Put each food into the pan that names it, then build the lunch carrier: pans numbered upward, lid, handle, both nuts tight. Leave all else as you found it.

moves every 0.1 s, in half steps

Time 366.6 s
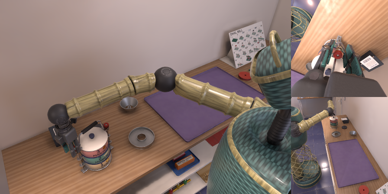C541 R407719416500600500411500546037e517655462

R517500495498394499500e505508515
R518500498498394499463e507510517
R513498500500422500500e506506513
R504500499500464500500
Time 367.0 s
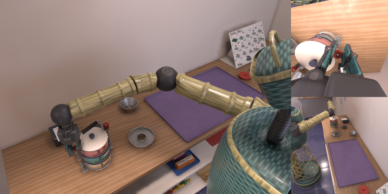C541 R410719416500600500401500483026e519657465

hold
hold
R494500500500530500500e497482490
R487500500500572500500
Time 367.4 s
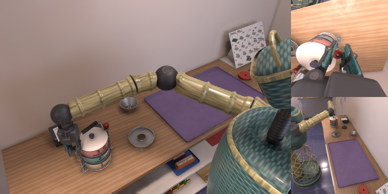C541 R409719416500600500400500498026e519656464

R485500501502598501500e490482480
R483500505503606499500e492492480
R484500509500608500500e493492485
R485500512500608500500e496492488
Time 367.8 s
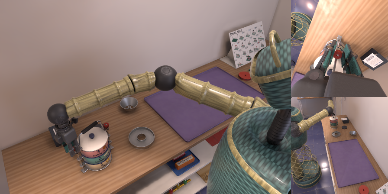C541 R406719417500600500429500570026e517653461

R489500513500608500500e497488490
R492500516502608501500e500484494
R494500517502604501511e501490498
R498500512502570501500e500494500
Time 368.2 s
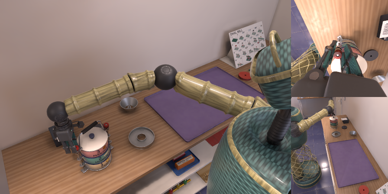C541 R404719420500600499497501600031e517651459

R498500506502528501500e501492498
hold
R501498498500496500500
R503500492500462500500e499516504
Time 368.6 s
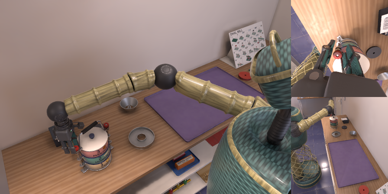C541 R404719420500600500499500600037e517650459

R502500488500422500500e500526506
R503500486500400500500e501520504
R507500486500394500500e501510504
R512500485500392500500e502510507
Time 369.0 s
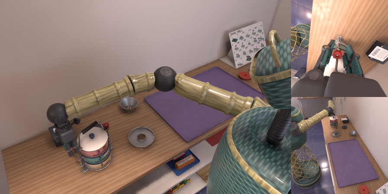C541 R405719417500600500431500572037e517654460

R515500488500392500500e506510513
R515500493500394500500e507510515
R516498497500394500500e510508519
R515500499498402499463e510510519
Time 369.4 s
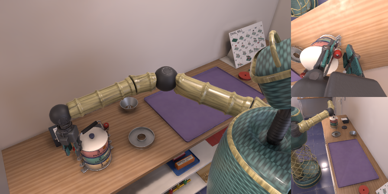C541 R409719416500600500400500500037e518656463

R511500500498440499500
R504500501500478500500
hold
R498500499500508500500
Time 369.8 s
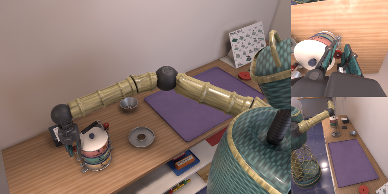C541 R410719416500600500402500482025e519656465

R492500499500546500500
R485500499500586500500
R484500503502604501500
R483500505503606499500e493484478
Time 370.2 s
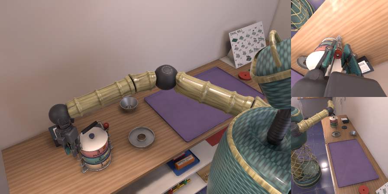C541 R407719416500600500406500535025e518653462

R486500510501606498500e493490483
R487500512500606500500e497492490
R490500516502608501500e498490493
R492500516502606501500e500486494
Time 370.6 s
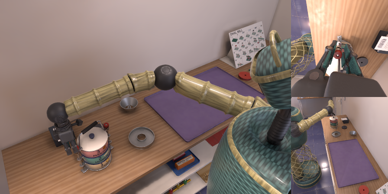C541 R405719418500600500460501592025e517651459

R495500515502594501500e501486496
R497500509502554501500
hold
hold
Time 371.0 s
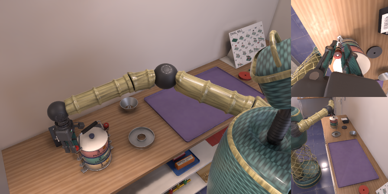C541 R404719420500600499503501600025e517649459

hold
hold
R499500502502500501512
hold
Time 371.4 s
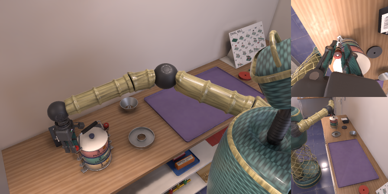C541 R404719420500600500503500600030e517649459

hold
R501498498
R500498494500478500500e499512502
R502500488500436500500e497520503
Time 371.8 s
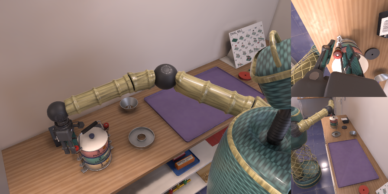C541 R404719419500600500490500600037e517650459

R505502487500406500500e495518502
R505500485500396500500e499516504
R510500484500394500500e500514506
R513500488500392500500e503510510
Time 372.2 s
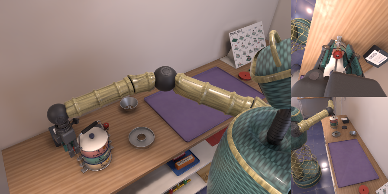C541 R406719416500600500422500563037e517653461

R515498493500394500500e507510515
R517500495500394500500e509510518
R515498499500394500463e509510518
R513500500500422500500
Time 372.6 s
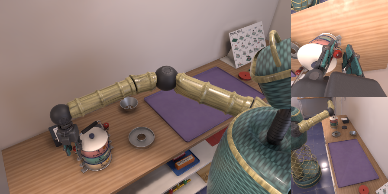C541 R409719416500600500401500490029e518655464

R506500500498466499500
hold
R500500500500500500500
R496500499500528500500e497484490
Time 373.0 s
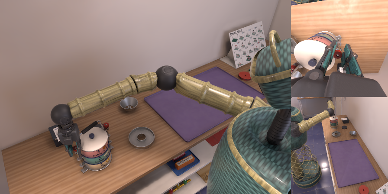C541 R409719416500600500401500485026e519656465

R490500499500572500500
R485500501501598498500e493482478
R483500505503606499500e492492480
R485500507502608501500e493492485
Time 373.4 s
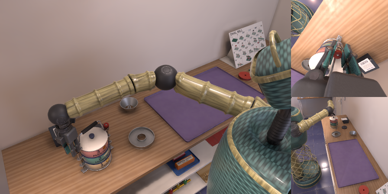C541 R407719416500600500411500545025e517652461

R488500511500608500500e496488488
R489500513500608500500e498484489
R492500516502608501500e498486493
R494500517502608501500e499486496
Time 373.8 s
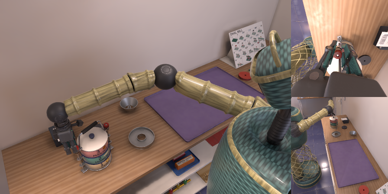C541 R404719419500600500479500598026e517650459

R498500512502576501500e501490498
R501500504500532500500e500496500
hold
R500500500
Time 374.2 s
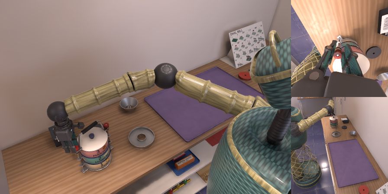C541 R404719420500600500501500600027e517648459

hold
R500500500500504500510
hold
hold
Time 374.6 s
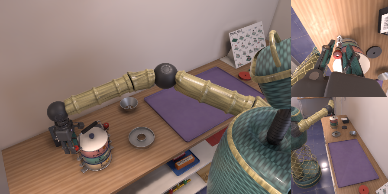C541 R404719420500600500503500600037e517648459

hold
hold
R501500496500472500500
R501500490500430500500e498508499
R508500488500404500500e501514509
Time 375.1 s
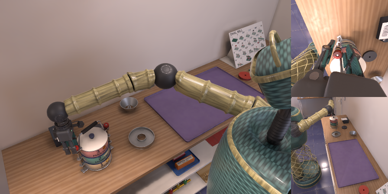C541 R404719419500600500478500598037e517649459

R517500495500396500500e508512520
R520498503500394500500e512510526
R518498510500396500463e514510526
R511498510500424500500e512508521
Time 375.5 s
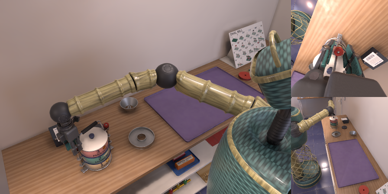C541 R408719420500600500415500553036e519651464

R505500504500466500500
hold
hold
R502502501500514500500
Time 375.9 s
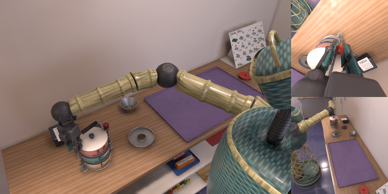C541 R408719420500600500408500539024e519652465

R502502501500534500500
R502502501500552500500
R502502501500558500500e499494497
R502502501501546498500
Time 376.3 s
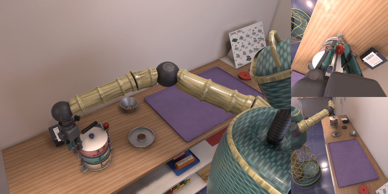C541 R408719420499600500422499563025e520650464

R502502501501526498500
R501502498
hold
hold
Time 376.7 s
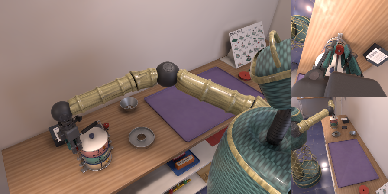C541 R408719420500600500427500568025e519650464

R501502498500522500500
R501502498500542500500
R501502498500542500500e500500500
hold
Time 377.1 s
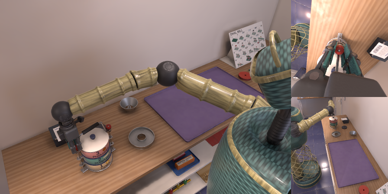C541 R408719420499600500442499581025e520649464

hold
R501500498498502499500
R501500498498502499518
hold
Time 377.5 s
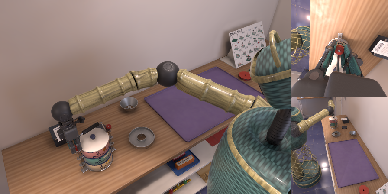C541 R408719420500600500445500583031e520650464

R501500498
hold
hold
hold
R502482501
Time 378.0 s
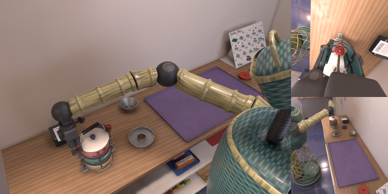C541 R408719420500600500445500583042e520650464

R502462501
R500436500
R500414500e505460491
R508398507500496500500e513452500
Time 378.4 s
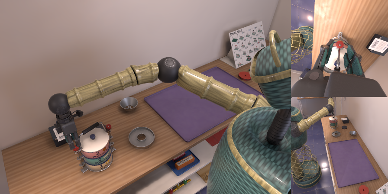C541 R409706420500600500445500583042e521643463

R522398521500492500500e524448515
R549416543500486500500e542450544
R571442557501480498500e562460571
R585470572501476498500e572476589
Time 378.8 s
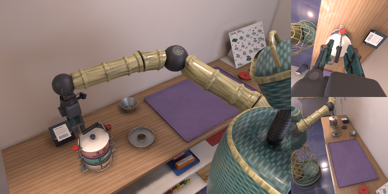C541 R418688428500600500436499577042e530632472

R590490576498474499500e577490595
R590506574498472499500e581502594
R589518572499472497500e580508586
R575548563499478497500e566522572
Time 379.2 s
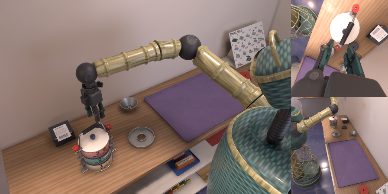C541 R438688444499600500422499563042e548631492

R560576551501482498500e551538560
R536590530e528546542
R513588511499496497500e505544521
R502568501e497530508
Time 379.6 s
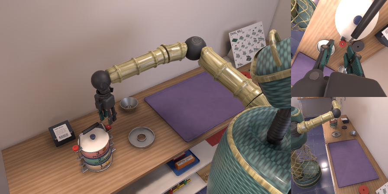C541 R447706452500600500417500556042e555640502

R501544498e497520503
R501526496e497512501
R498514493e496508499
Re496504499
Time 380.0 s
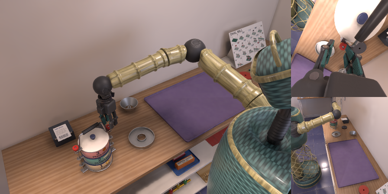C541 R447711452500600500417500556041e555642502

hold
R496502492500498500500
hold
hold
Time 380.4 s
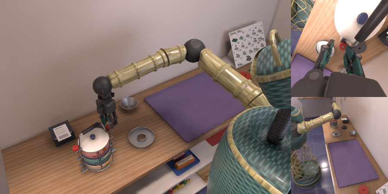C541 R447711452500600500417500556041e555642502

R489518500500492500500
R482534504500486500500
R482544502498488499500
R488544498498492499460e489532500
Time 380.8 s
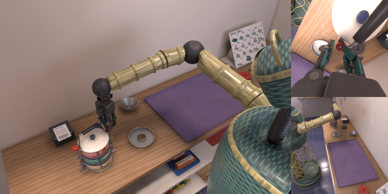C541 R445716454500600500414500551038e553645502

R494528498500496500460
R499512497500498500460
R498506499
hold
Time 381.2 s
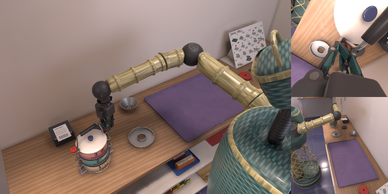C541 R444718453500600500413500549012e553647502

hold
hold
hold
hold
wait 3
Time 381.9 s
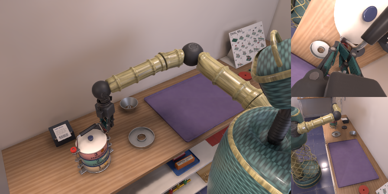C541 R444718453500600500413500549012e553647502

hold
hold
hold
hold
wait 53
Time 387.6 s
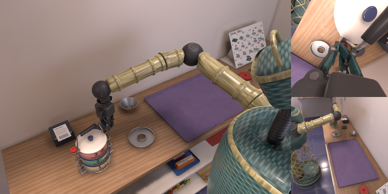C541 R444718453500600500413500549011e553647502

hold
hold
hold
hold
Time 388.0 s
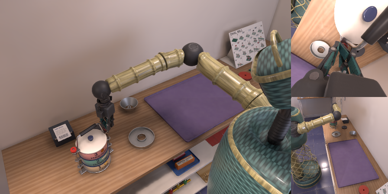C541 R444718453500600500413500549011e553647502

R496512501
hold
hold
hold
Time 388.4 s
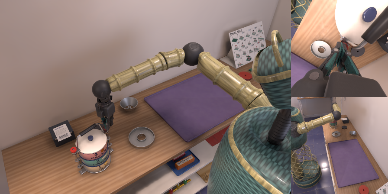C541 R445717453500600500413500549000e553647502

hold
R497508503501500498513
R501496504501500498519
R504482506502502501500
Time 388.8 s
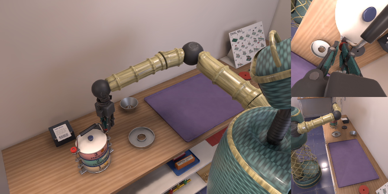C541 R445717454501600500413501549019e553646502

R506470508502502501515e511486504
R507464509
R503470510500500500512
R497480508
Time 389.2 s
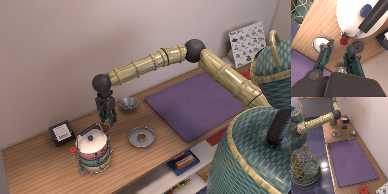C541 R446710456500600500413500549042e555643503

R496490505
R497496501
R498498499
hold
hold
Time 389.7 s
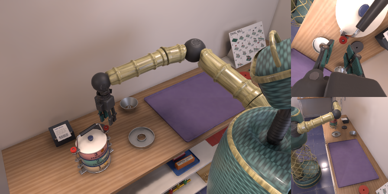C541 R445709456500600500413500549042e555642503

hold
R492504493500498500500
R483510483
R479518480500498500500e477518488
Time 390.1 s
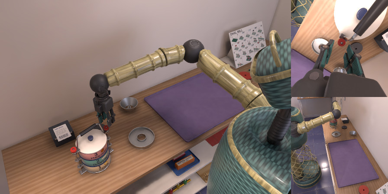C541 R443710454500600500412500548042e553642501

R483524483500496500500
R491530490
R497532497
R501530498
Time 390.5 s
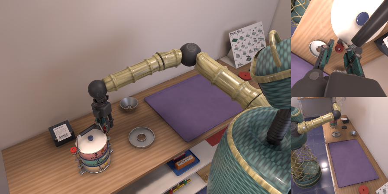C541 R441717452500600500412500547042e550646500

R501526498
R500516500
hold
hold
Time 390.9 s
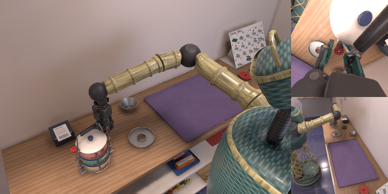C541 R441720452500600500412500547042e550647500

R500498500500500500460
R500498500500500500460
R500500500500500500460
Re501508503
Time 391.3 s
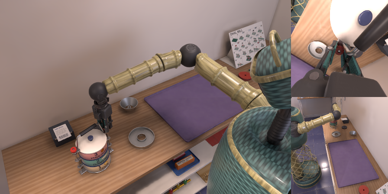C541 R441720452500600500412500547023e550647500

hold
hold
hold
hold
R499500497500522500500
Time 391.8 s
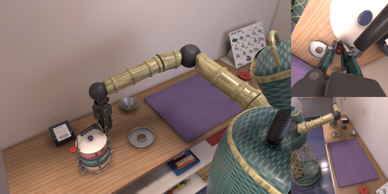C541 R441720452500600500412500547023e550648500

R499500497500542500500e501492498
R499500497500552500500
R499500497500550500500e501492498
R499500497500534500500
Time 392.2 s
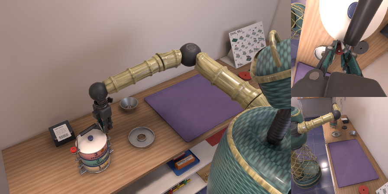C541 R441720452500600500430500572023e550646500

hold
hold
R499500497500508500514
hold
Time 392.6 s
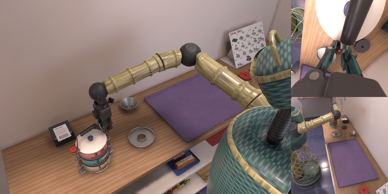C541 R441720452500600500434500575027e550646500

hold
hold
R501496503
R501484503
